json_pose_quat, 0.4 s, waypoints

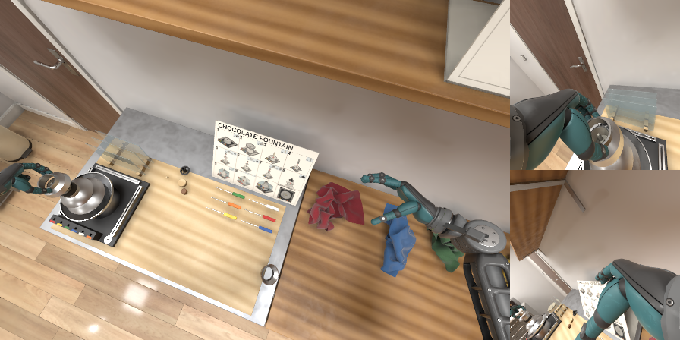R 357 -309 424, -1 94 -34, 100 1 1, 96, tips 15 -12 123, 21 106 124, 4 106 125, -13 107 122. L 446 682 315, 10 -22 -97, -91 -42 1, 50, tips 16 -13 125, 24 -78 126, 6 -78 125, -10 -43 56. Base. Head 0 68. Camera 217 0 985, 37 0 -93, 0 -100 0
{"right": {"position": [0.357, -0.309, 0.424], "rotation": [0.405, -0.573, -0.586, -0.407], "gripper": 0.096, "thumb": [0.015, -0.012, 0.123], "index": [0.021, 0.106, 0.124], "middle": [0.004, 0.106, 0.125], "ring": [-0.013, 0.107, 0.122]}, "left": {"position": [0.446, 0.682, 0.315], "rotation": [0.068, 0.835, -0.536, 0.102], "gripper": 0.050, "thumb": [0.016, -0.013, 0.125], "index": [0.024, -0.078, 0.126], "middle": [0.006, -0.078, 0.125], "ring": [-0.010, -0.043, 0.056]}, "base": [0.000, 0.000, 0.000], "head": [-0.002, 1.190]}

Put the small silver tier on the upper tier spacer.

{"right": {"position": [0.357, -0.309, 0.425]}, "left": {"position": [0.446, 0.684, 0.308], "rotation": [0.061, 0.836, -0.537, 0.097], "gripper": 0.036, "thumb": [0.017, -0.038, 0.120], "index": [0.023, -0.066, 0.124], "middle": [0.006, -0.066, 0.122]}, "base": [0.000, 0.000, -0.001], "head": [-0.005, 1.190]}
